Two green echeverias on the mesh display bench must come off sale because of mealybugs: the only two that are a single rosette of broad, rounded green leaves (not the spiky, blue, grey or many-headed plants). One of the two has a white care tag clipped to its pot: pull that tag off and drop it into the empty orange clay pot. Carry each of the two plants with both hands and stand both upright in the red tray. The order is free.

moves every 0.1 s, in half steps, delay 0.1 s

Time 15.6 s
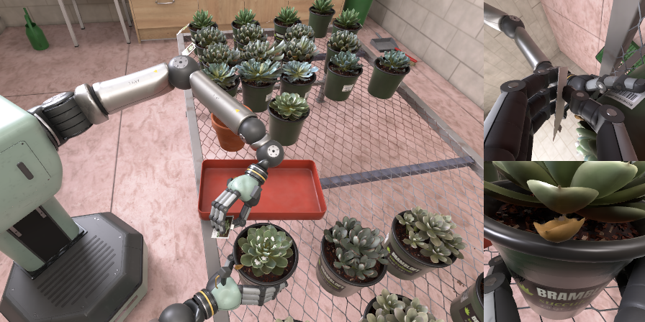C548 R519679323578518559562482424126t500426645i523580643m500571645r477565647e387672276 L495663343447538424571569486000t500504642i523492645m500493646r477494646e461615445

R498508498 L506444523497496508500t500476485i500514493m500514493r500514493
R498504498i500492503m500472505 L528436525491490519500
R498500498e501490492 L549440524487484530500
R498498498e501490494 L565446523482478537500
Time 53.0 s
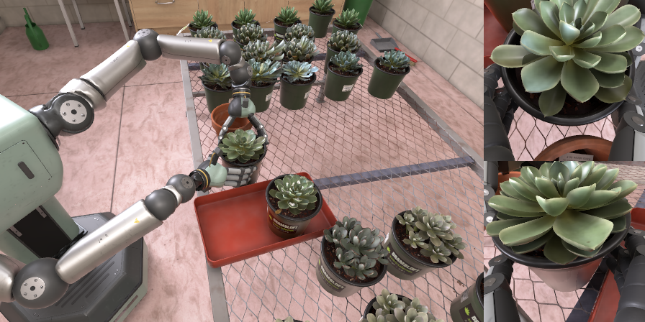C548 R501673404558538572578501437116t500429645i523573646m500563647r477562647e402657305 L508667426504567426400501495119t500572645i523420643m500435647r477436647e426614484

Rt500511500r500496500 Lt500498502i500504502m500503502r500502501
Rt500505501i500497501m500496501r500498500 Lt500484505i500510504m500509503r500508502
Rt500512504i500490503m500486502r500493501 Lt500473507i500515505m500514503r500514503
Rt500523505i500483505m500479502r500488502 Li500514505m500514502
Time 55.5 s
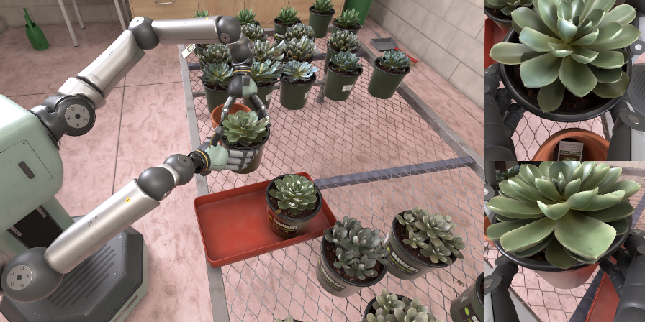C548 R502654404557539572578502437109t500435646i523570646m500562646r477553647e405642304 L508648426504568427400501495109t500564649i523422644m500438646r477451648e426603481

R487486492 L481490468498498502500e495514507
R479486470501498494500 L470490446e487524516
R468484448 L460488424498496502500e488540520
R464484435499496496500 L456488412498496502500
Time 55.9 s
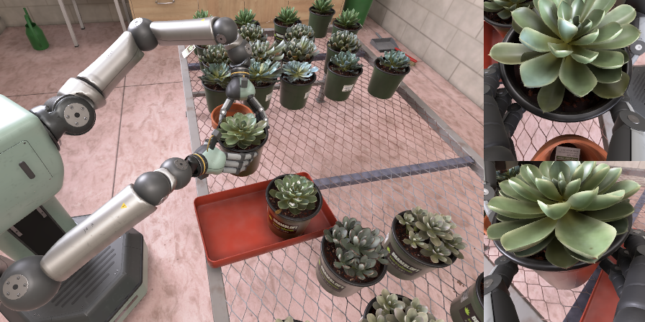C548 R500653399557538573578502438109t500435646i523570646m500562646r477553647e404644298 L506647421505568427400501494109t500564649i523422644m500438646r477451648e424605483

R465486429 L457490406498496502500
R471486430501496496500e480526450 L461490406498494502500e514546502
R478488425501494496500e479524454 L467492403498494502500
R488488425499496496500e482520464 L478492401498496502500
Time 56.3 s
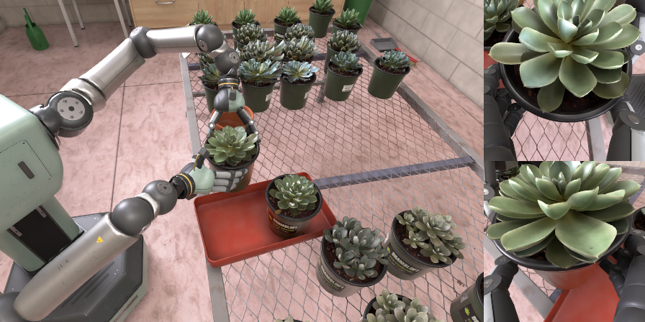C548 R493652384555539574580502440109t500435646i523571646m500562646r477553647e399649283 L499647406507568427400501491109t500564649i523422644m500438646r477451648e423615486

R496490424499496496500e484520475 L488494401498496502500
R503492423501496496500e485508471 L492496399498496502500
R506500430499496494500 L495502406498496500500
R506506442499496494500 L497510418498496500500e561556451
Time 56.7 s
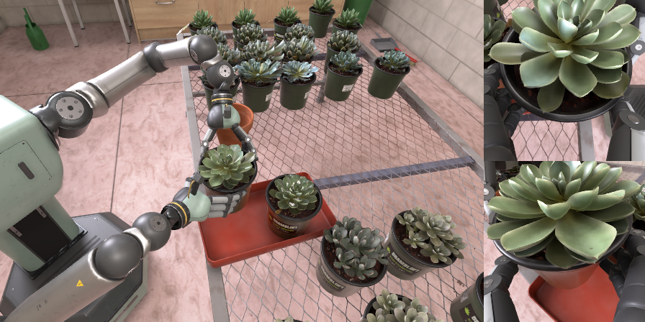C548 R491653362551539577582503443109t500435646i523571646m500562646r477553647e394653274 L496647385510568427401501487109t500564649i523422644m500438646r477451648e435626480

R504520462 L494522438e531528473
R501534482 L493536456
R500546498 L494550475
R501550508 L494554485
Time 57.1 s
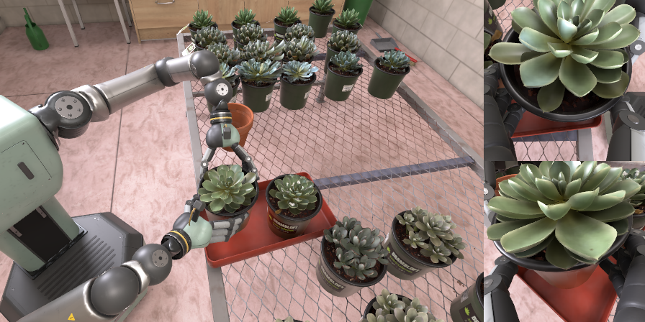C548 R492659350550538578584502445109t500435646i523571646m500562646r477553647e390655269 L497653373512568428401501485109t500564649i523422644m500438646r477451648e442633475

R500542514 L492546488496498501500
R498532514 L491536490
R498518514 L491522490
R500508514 L494510489
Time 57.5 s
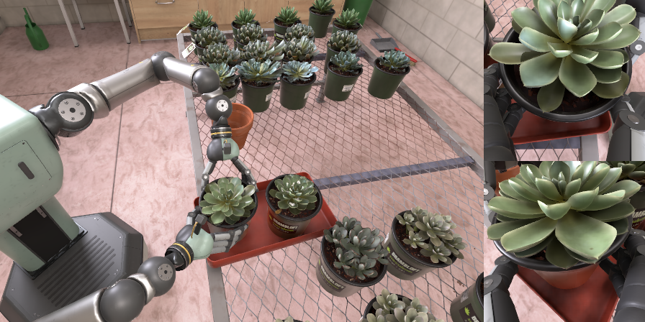C548 R493670350550538578584502445109t500435646i523571646m500562646r477553647e388661269 L497665373512568428401501484109t500564649i523422644m500438646r477451648e437630479

R499500508 L495502493
R497500504t500522502i500487503m500485501r500491500 L494502497t500483503i500515506m500514502r500504500
Rt500507501i500496501m500495500r500497500 Lt500494501i500505502m500505501r500501500
Rt500499500i500501500m500501500r500501500 L497496495t500501500i500501500m500499500r500499500
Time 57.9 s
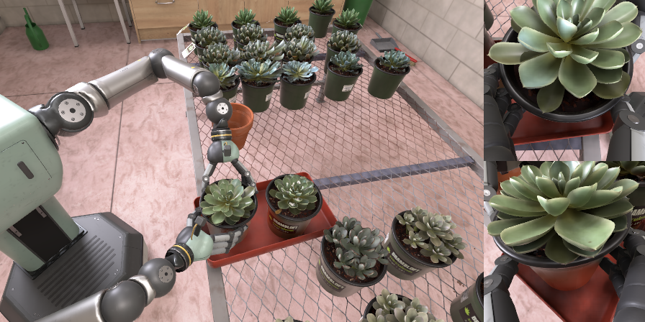C548 R493672350550538578584501445109t500435646i523570647m500562646r477553647e388662269 L497666373512567427401501485109t500564649i523421644m500438646r477451648e436628480

Li500500499
R498498502i500501500m500501500r500501500 Lt500501500i500500499m500499500r500498500
R498498502t500500501i500501500m500501500 L497494495i500499500m500499500r500498500
Rt500498501i500503500m500503501r500503501 L497494495500500500500t500502500i500497498m500497500r500496500
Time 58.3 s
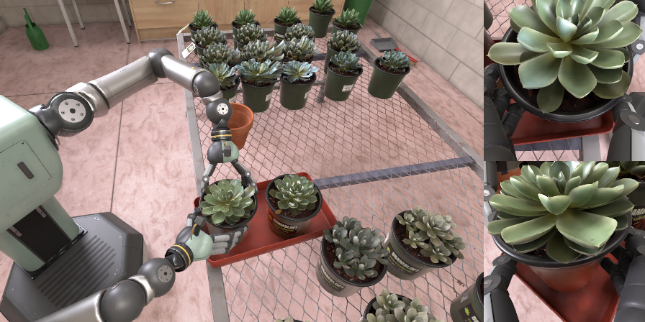C548 R492672350551538577584501445113t500433645i523572646m500564646r477555647e388663269 L497667373512567427401500484113t500567648i523419643m500436646r477450648e436628480

Rt500494500i500507498m500508501r500510501 Lt500508498i500494496m500491500r500490500
Rt500491499i500508496m500509501r500519500 Lt500515494i500492494m500487499r500483500
Rt500490497i500509494m500510498r500519497 Lt500520489i500490493m500485496r500481498
Rt500490495i500510493m500509496r500515495 Lt500520486i500488492m500488494r500476492
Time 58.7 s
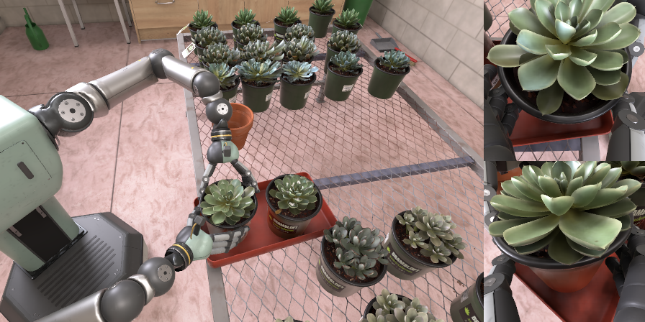C548 R492672350551538577583500445126t500427646i523579644m500572647r477567648e388663269 L497666373512567427401501485126t500574646i523414639m500426646r477439648e436629479

Rt500490494i500511492m500509494r500510494 Lt500515489i500487492m500489493r500479489
Ri500507495 Lt500509493i500490494m500492494r500484490
Ri500503498r500504497 Lt500503498i500495497r500491494
Ri500499501 Lt500499500i500501500
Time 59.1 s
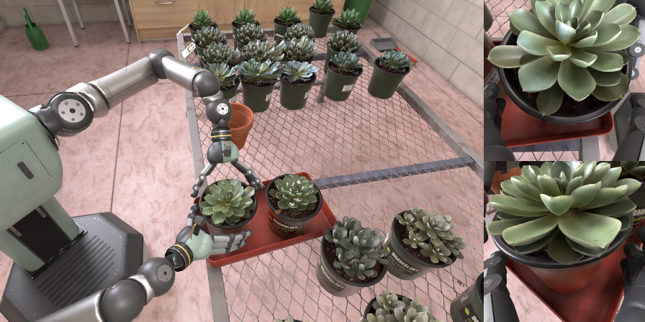C548 R493672350551538577583500445126t500418641i523589637m500581642r477581643e388663269 L497666372512567427401500484126t500591635i523401631m500414639r477417641e436629479

Lt500499501i500503502
Ri500497502 Li500503502m500499499
Ri500497502 Li500502501
Ri500497502 Li500503502
Ri500497502 Li500503502
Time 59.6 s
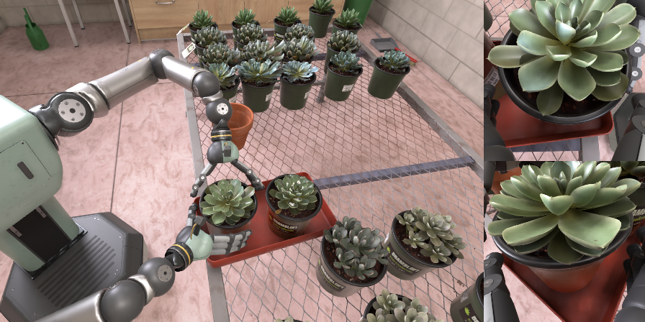C548 R493672350551538577583500445126t500414639i523588638m500584640r477584641e388663269 L497666372512567427401500484126t500592634i523401631m500410636r477411637e436629479

Ri500497502 Li500503502
R496496497 L498498502i500504502
R490494488 L496496510i500504502
R482492477 L493494519i500503502
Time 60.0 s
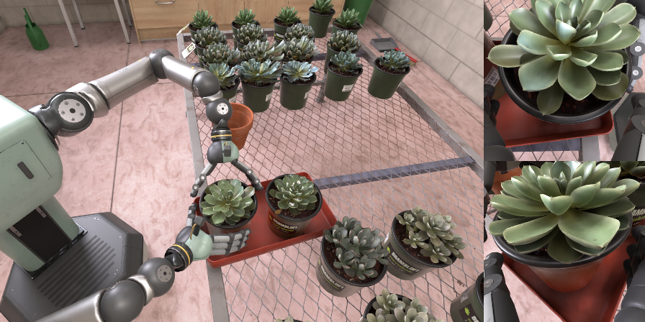C548 R492672350551538577583500445126t500414639i523585640m500584640r477584641e388663269 L497666373512567427401500484126t500592634i523405633m500410636r477411637e436629479

R473482465 L491490527i500503502
R471468455t500503502i500499501r500497502 L492486535
R477448456t500507504i500496503m500497503r500494504e488474465 L491478539
R484430461498500500500t500508505i500494504m500495504r500493504 L491470541t500500499r500499499
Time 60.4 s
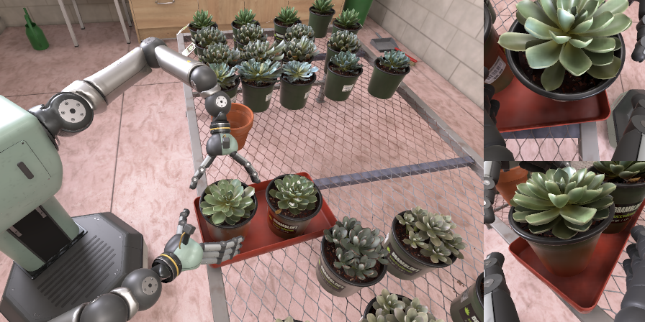C548 R487667341551537577583500445126t500415639i523584641m500584640r477583642e384663263 L495664379512567427401500485126t500592634i523409636m500410636r477411637e431621483

R505414470496504497500t500510505i500491505m500492505r500491504 L493462543t500502498i500498499m500498498r500497498
R523404482496506497500t500511503i500490504m500490504r500490503 L496458546498498500500t500501499i500500499m500499499r500499499
R533404485496508497500t500510502i500489503m500489503r500489502 L501462553498496498500t500504497i500496497m500496497r500496497
R539412486494510497500i500490501m500488501r500490500 L504466560498496498500t500507495i500493496m500492496r500492496
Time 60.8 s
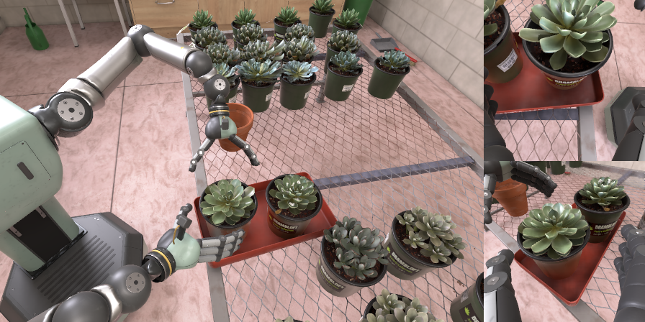C548 R490647336554538575581498442126t500427645i523574646m500575646r477572646e386652260 L495656389513567427401501483126t500593633i523409635m500409635r477409635e422612486

R548436482493512495500t500501500i500490500m500490500r500490500 L508466562499494496500t500509492i500490494m500490494r500490494
R556464479493514495500t500500499i500490500m500490500r500491500 L510466564499494496500
R565500474491516494500t500503500i500489500m500491500r500490500 L508468564499494496500
R574526472489518494500t500507500i500489500m500490500r500489500 L510468564499494496500
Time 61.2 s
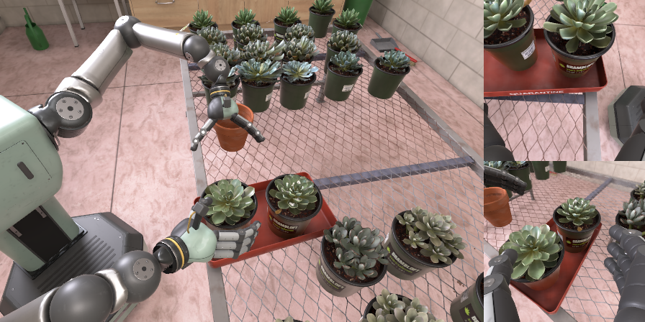C548 R500636332561540568576493436115t500430645i523562647m500562647r477561647e391638264 L497650402517566427402503480126t500600628i523400630m500400630r477400630e412606489

R573548474489518494500t500510500i500489500m500489500r500489500e517492529 L510466564499494496500r500499499
R565564474491518494500t500512500i500489500m500489500r500489500e514510527 L510468564499494496500
R550578478493514495500t500511500i500489500m500488500r500489500e509526522 L508468564499494496500
R539592484494510497500t500510500i500488500m500488500r500488500 L508466564499492496500
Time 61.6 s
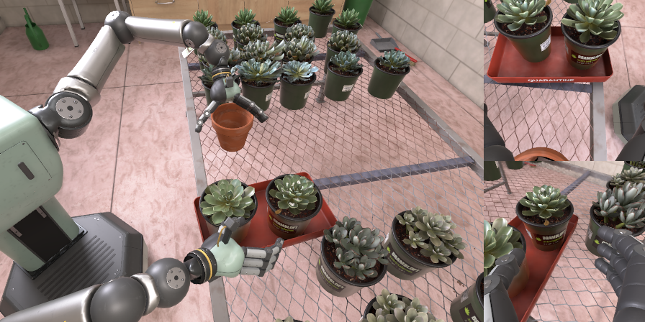C548 R517648325571543556567484427090t500441645i523547647m500548647r477546646e395637270 L500642418523564427403506475126t500602625i523399630m500399630r477399630e405603490

R530600489494510497500t500510500i500488500m500488500r500488500 L508466564501492496500
R526598490496508497500t500511500i500488500m500488500r500488500 L510466564501494496500
R522600491496506497500t500511500i500488500m500488500r500488500 L510466564499494496500
R522600491496506497500t500511500i500488500m500488500r500488500 L510468562499494496500
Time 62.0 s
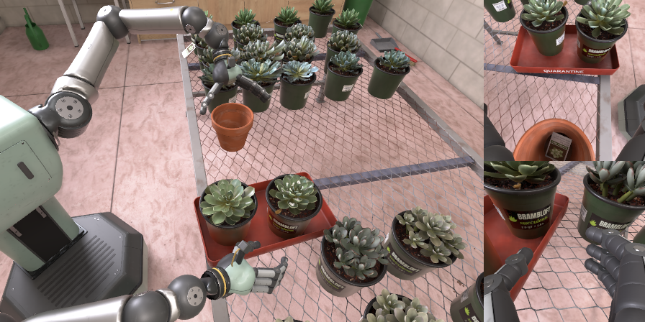C548 R524667323575543551562481424068t500450645i523535647m500536647r477534647e396645275 L502636431529563428405509470126t500602625i523399630m500399630r477399630e401599490

R519584493496506499500t500510500i500488500m500488500r500488500 L506474552499494496500
R513564492498506500500t500510500i500494500m500489500r500495500 L504478539
R505532497t500511500i500494500m500495500r500495500 L500486522
R498510498t500512500m500496500r500497500
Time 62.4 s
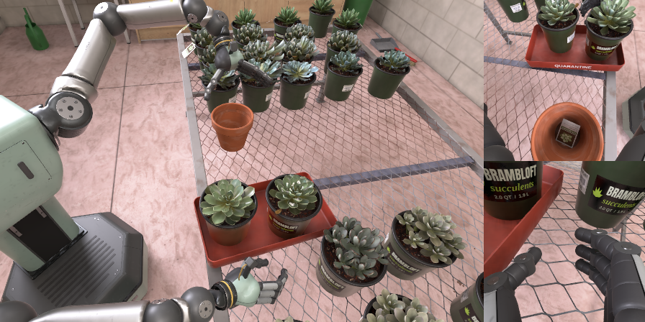C548 R529688321577544546559479422040t500463645i523522647m500520647r477521647e398652281 L504630443533561428406511466126t500602625i523399630m500399630r477399630e399597489

Rt500513500
Rt500513500
Rt500507498i500496499m500496499r500496499
R498498502t500502499i500499500m500499500r500499500
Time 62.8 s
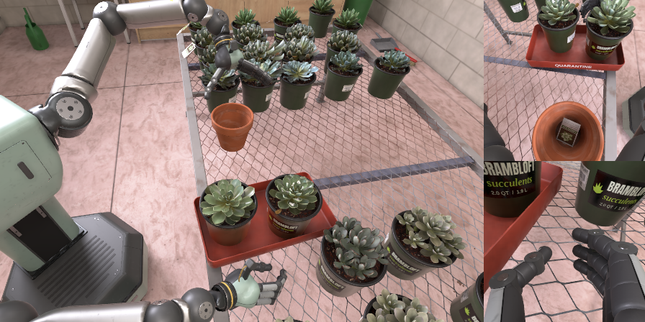C548 R529688321577544546559479422023t500477646i523518647m500518647r477518647e397653282 L504630443533561428406511466126t500602625i523399630m500399630r477399630e399596489

R494500509t500503500
R490504521t500508498i500497499m500498499r500497499
R487508532t500501500i500501500m500501500r500501500 L498498500
R485510540t500501500i500500499m500501500r500501500e497514504
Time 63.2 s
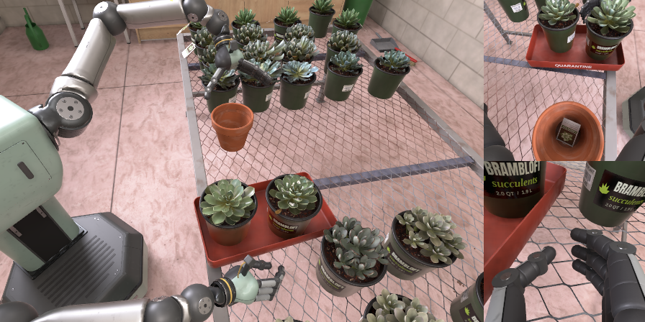C548 R528688323577544546559479422019t500480645i523517647m500516646r477517646e397654282 L504630443533561428406511466126t500602625i523399630m500399630r477399630e399596489

R486506546i500502501e499510506
R486502550t500499501
R485502564
R487500567t500497501 L498498502
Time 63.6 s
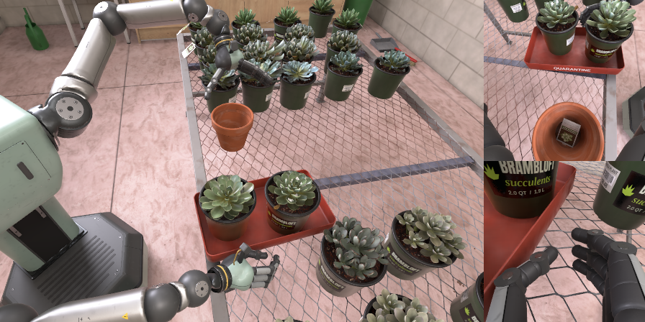C548 R526690331577544546559479422016t500483644i523518647m500517646r477517646e396657282 L505630443533561428406511467126t500602625i523399630m500399630r477399630e399596489

R487496567
R487496565t500497500
R485496564
R485496564t500497500
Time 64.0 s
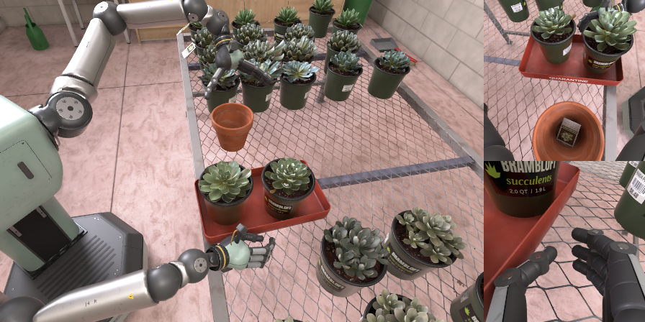C548 R523691346577544546559479422018t500482645i523518647m500517646r477517646e397660286 L505630443533561428406511466126t500602625i523399630m500399630r477399630e399596489

R487496567 L496498499
R488496563
R487496557e506502525
R489496543t500497500e505498519
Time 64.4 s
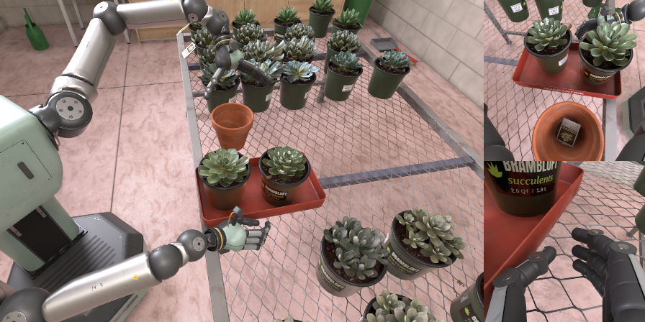C548 R521691358577544547559479422019t500481645i523518647m500517646r477517646e397662291 L504630443533561428406511466126t500602625i523399630m500399630r477399630e399596489

R493496527
L498498500
R497496506
Rt500499501
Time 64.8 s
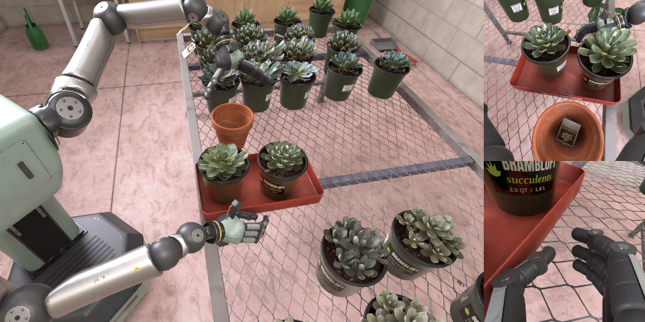C548 R521691362577544546559478422020t500479645i523518647m500517646r477517646e398662293 L505630443533561428406511466126t500602625i523399630m500399630r477399630e399596489

R493494503t500500501i500499499
R473490489t500502499i500498499m500499500r500499500
R452484472t500507497i500495498m500497499r500497499
R430482458t500512495i500493498m500494498r500494498
R413480453502500500500t500516493i500491497m500492497r500492497e453530417
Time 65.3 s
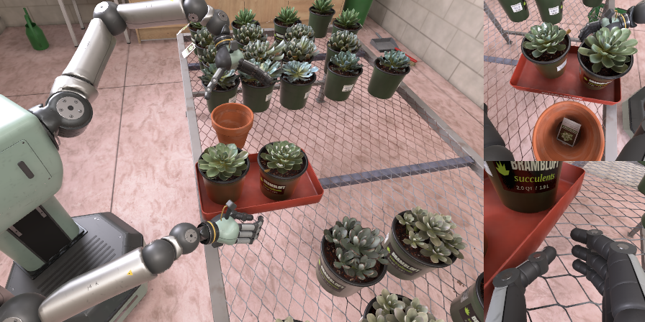C548 R517690361577544546559478422018t500481645i523517646m500517646r477517646e395665287 L505630444533561428406511466126t500602625i523399630m500399630r477399630e399596489

R401484463t500497502i500502501m500502501r500502501e448528420 L498498500
R394488476502498502500i500505502m500504502r500504502e448528435
R394490488503498505500e450526449
R397492495e452522458
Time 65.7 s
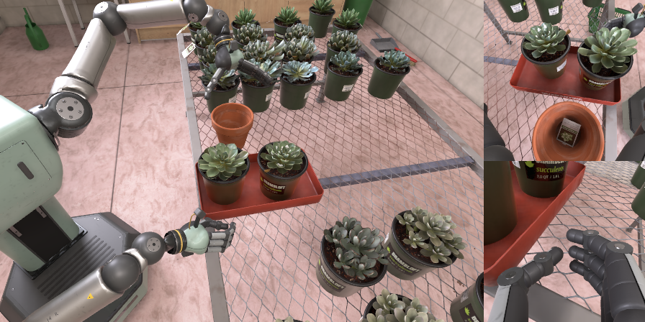C548 R494686352577544547559479422009t500487643i523513646m500514646r477514646e383672270 L505630443533561428406511467126t500602625i523399630m500399630r477399630e399596489

R404494506501498504500e461520469
R411496522503498505500e472518483
R428496541e489516502
R440500559502498502500e505516521
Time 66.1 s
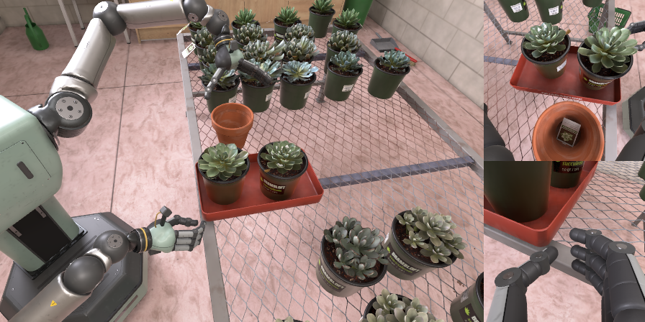C548 R473685354575545548560483422015t500483645i523516646m500516646r477516646e374677262 L505630443533561428406511467126t500602625i523399630m500399630r477399630e399596489

R450500579501498504500e520516540
R463500589e524530565
R467500598502500502500e513556593
R469500602504500503500e505560606
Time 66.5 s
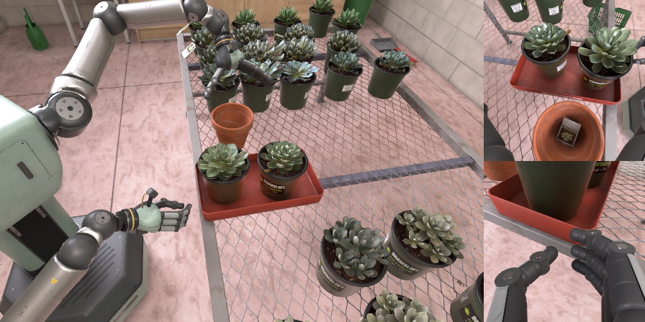C548 R463686370574546549561484422015t500483645i523516646m500516646r477516646e376682271 L505630443533561428406511466126t500602625i523399630m500399630r477399630e399596489

R471500603e501552606
R473502601502500502500e508528588
R482502596e521500568
R494504586e530484554
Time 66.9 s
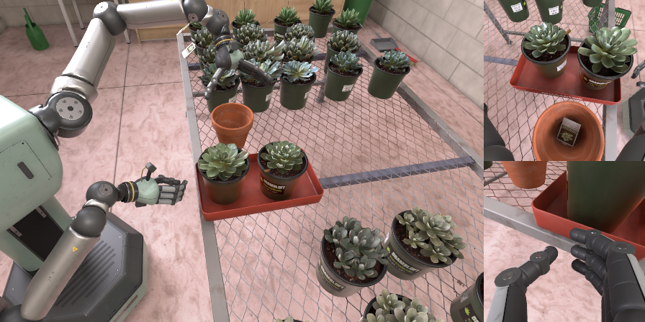C548 R457686393573547550561487422015t500483645i523516646m500516646r477516646e378693293 L505630443533561428406511466126t500602625i523399630m500399630r477399630e399596489

R505506566e526480539
R514506547e521482530
R511504522e512490514
R501500506502498500500e503498505
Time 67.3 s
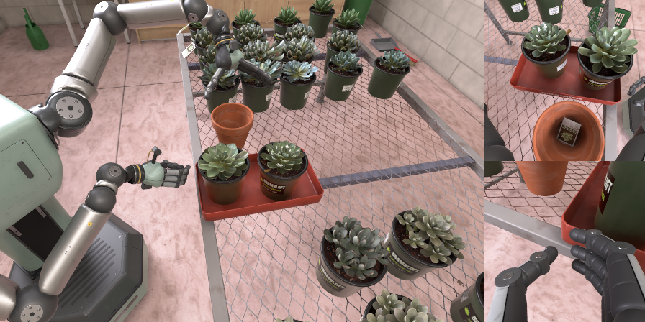C548 R458688409573547550561487422015t500483645i523516646m500516646r477516646e383689302 L505630444533561428406511466126t500602625i523399630m500399630r477399630e399596489

L496496497
R498498498500500500500
hold
R500498500
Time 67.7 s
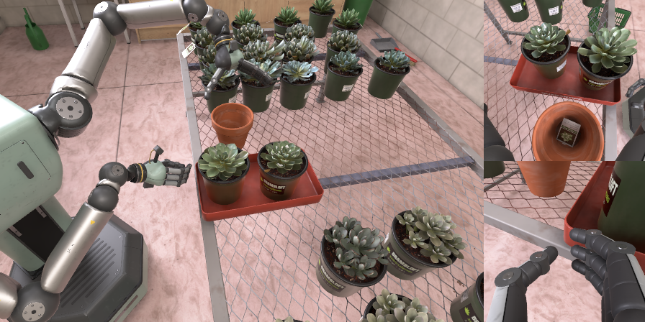C548 R459688409572547551562488422015t500483645i523516646m500516646r477516646e384689303 L504630443533561428406511466126t500602625i523399630m500399630r477399630e399596489

R510498502
R520498503
R528498503
R530498503
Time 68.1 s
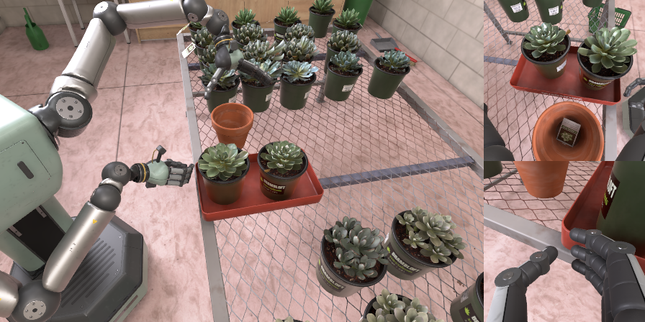C548 R461688410572547550562488422015t500483645i523516646m500516646r477516646e384688304 L504630443533561428406511466126t500602625i523399630m500399630r477399630e399596489

R530498501
R529498497m500504502
R527498494m500507503
R521498495m500511504e510488500
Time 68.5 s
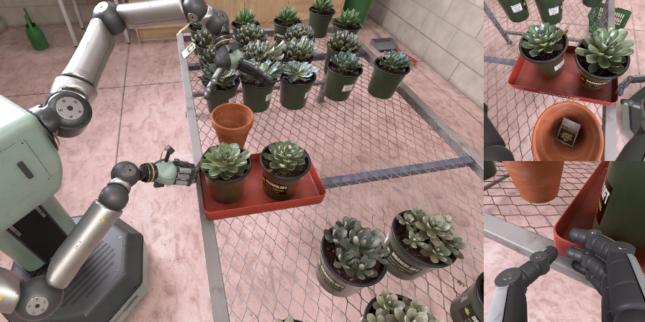C548 R467688410572547550562488422009t500483645i523516646m500509644r477516646e386686306 L504630443533561428406511466126t500602625i523399630m500399630r477399630e399596489

R513498496m500513505 L498498500
Rm500515505
Rm500517505
Rm500518505
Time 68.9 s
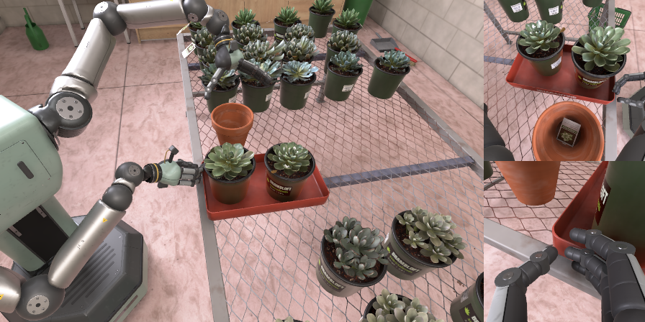C548 R470688410572547551562488423008t500483645i523516646m500508644r477516646e387685306 L504630443533561428406511466126t500602625i523399630m500399630r477399630e399596489

Rm500519505
Rm500519505
Rm500518505
Rm500517505
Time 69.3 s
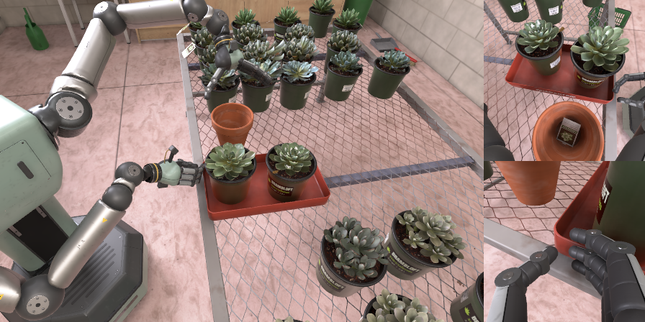C548 R470688410572547551562488423013t500483645i523516646m500513645r477516646e387685306 L504630443533561428406511466126t500602625i523399630m500399630r477399630e399596489

hold
hold
hold
hold
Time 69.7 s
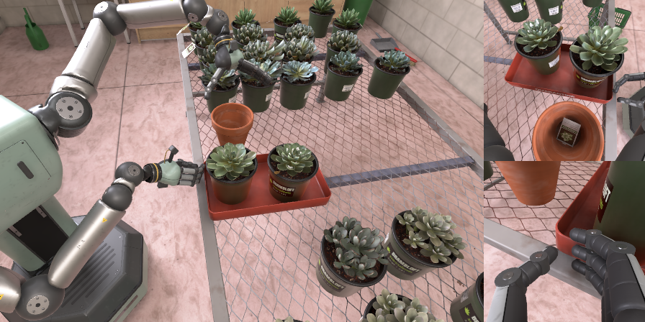C548 R470688410572547551562488423017t500482645i523516646m500517647r477516646e387685306 L504630443533561428406511466126t500602625i523399630m500399630r477399630e399596489

Rm500513503
hold
R491496492
R476492486t500499500i500501500r500501500
R461486479t500496500i500505500m500512501r500504500
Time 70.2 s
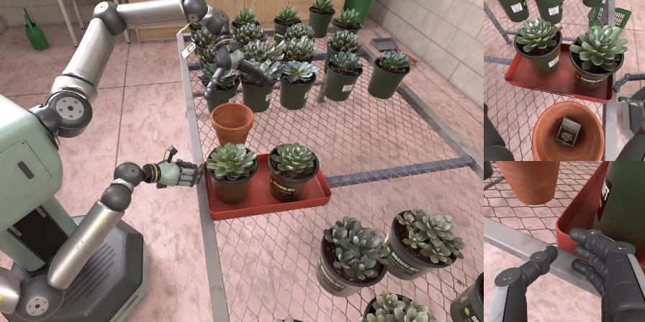C548 R469688409572547550562488422024t500482645i523516646m500525649r477516646e387685305 L505630443533561428406511466126t500602625i523399630m500399630r477399630e399596489

R448482471500498498500t500492500i500508500m500502498r500508500
R450480459499496496500t500490500i500510500m500499497r500510500e477518466
R460482451499496496500t500488500i500511500m500501497r500512500e480514462
R467480442499496496500t500488500i500512500m500505499r500512500e476516460
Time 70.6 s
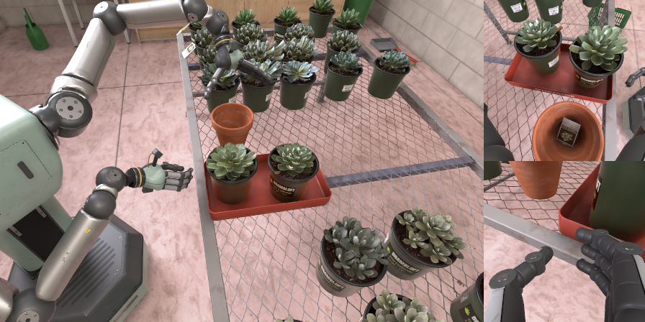C548 R459684401572546551563486424036t500475645i523524647m500529648r477524646e382690300 L504630443533561428406511466126t500602625i523399630m500399630r477399630e399596489

R471482440499494494500t500487500i500512500m500509499r500512500e474514459
R470480438497492493500t500487500i500512500m500510500r500512500e475510457
R470480438497494493500t500487500i500512500m500511500r500512500e477506456
R472482439499494494500t500487500i500512500m500512500r500512500e477502454
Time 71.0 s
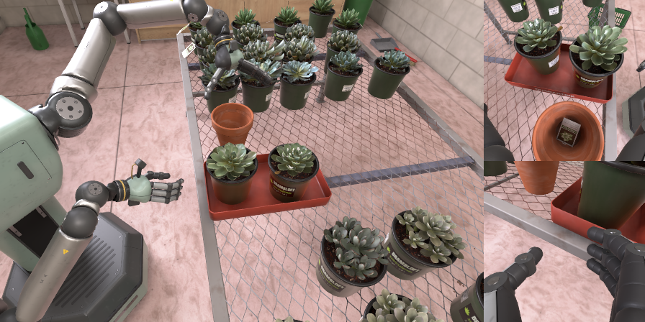C548 R452680388572544554566482427059t500461645i523538647m500538647r477538647e376693290 L504630443533561428406511466126t500602625i523399630m500399630r477399630e399596489

R472482439499494494500t500487500i500512500m500512500r500512500e476500451
R475482445499494496500t500488500i500512500m500512500r500512500
R479486458499494496500t500488500i500512500m500512500r500511500
R486492473t500488500i500511500m500512500r500511500 L498498500
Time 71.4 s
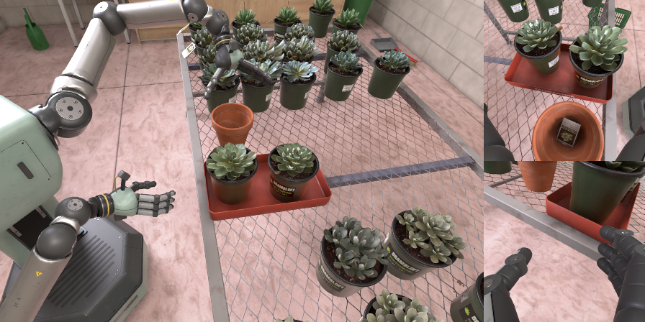C548 R446676376571541557568479430088t500447645i523553647m500553647r477553647e371693279 L504630443533561428406511466126t500602625i523399630m500399630r477399630e399596489

Rt500487500i500511500m500511500r500511500
Rt500488500i500511500m500511500r500512500
Rt500487500i500511500m500511500r500511500
Rt500488498i500511498m500511498r500511498
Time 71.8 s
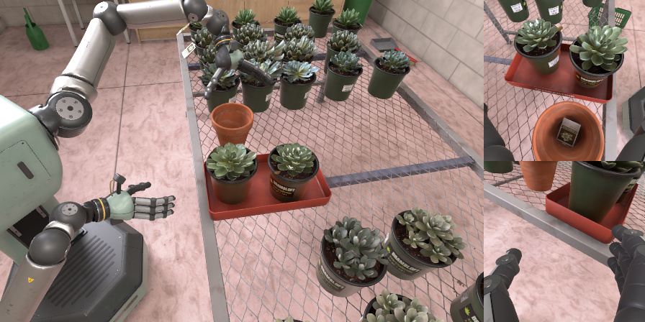C548 R445676374571541557569478431113t500434646i523565647m500565647r477565647e369693276 L505630443533561428406511466126t500602625i523399630m500399630r477399630e399596489

Rt500489496i500511496m500510496r500510496
Rt500488494i500511495m500511495r500511495
Rt500487492i500511493m500511493r500512493
Rt500487491i500512492m500512492r500512492
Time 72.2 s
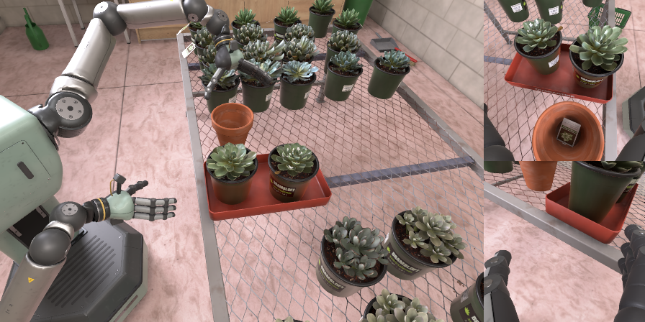C548 R445676374571541557569478431126t500420642i523580643m500580643r477580643e369693276 L505630443533561428406511466126t500602625i523399630m500399630r477399630e399596489

Rt500487491i500512492m500512492r500512492
Rt500487490i500513492m500513492r500512492
Rt500487490i500513492m500513492r500513492
Rt500490492i500509494m500509494
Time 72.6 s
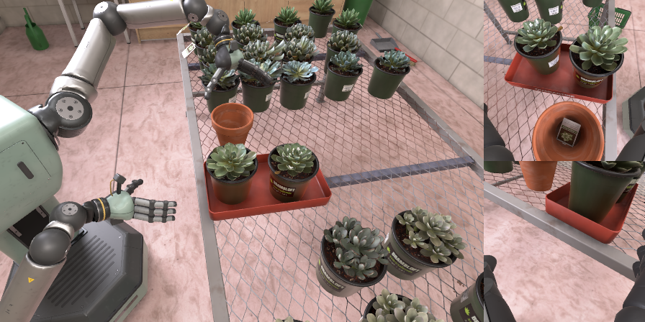C548 R445676374571541557569478431126t500406632i523595634m500595634r477595633e369693276 L505630443533561428406511466126t500602625i523399630m500399630r477399630e399596489

Rr500505496
Rt500497497
Ri500501499m500501499
hold
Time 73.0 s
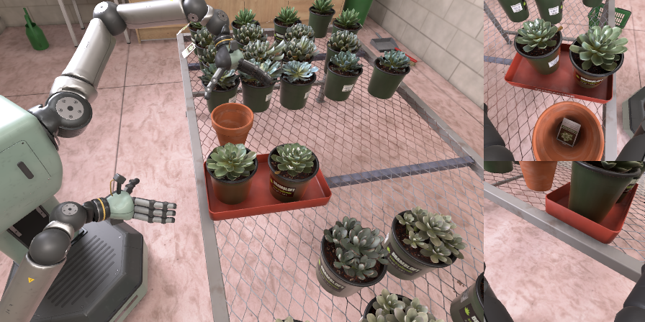C548 R445676374571541557569478431126t500398626i523602629m500602629r477601630e369693276 L505630443533561428406511466126t500602625i523399630m500399630r477399630e399596489

hold
hold
hold
hold
